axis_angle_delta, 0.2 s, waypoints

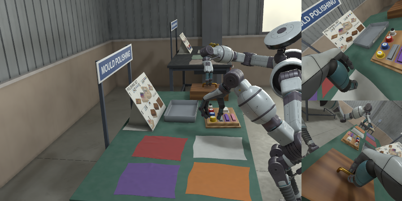R 666 -121 114, -1 0 -100, -23 97 0, 6, tips 21 46 153, 29 73 154, 6 73 154. L 463 599 137, 0 -1 -100, -98 17 0, 42, tips 21 -26 153, 30 -89 155, 5 -89 154. Base. Camera 111 2077 733, 41 -85 -31, -91 -42 -6

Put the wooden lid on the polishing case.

right position: -0.1 0.1 1.6; rotation: 0.26 -0.94 -0.23 0.1; gripper: 0.0; thumb: 0.4 3.2 -1.5; index: 0.0 -2.4 -1.0; middle: 0.1 -1.2 -0.6
left position: -0.1 0.0 0.0; gripper: 4.2; thumb: 0.0 0.0 0.0; index: 0.0 -0.1 0.0; middle: 0.0 0.1 0.0
base: 0.0 0.0 0.0
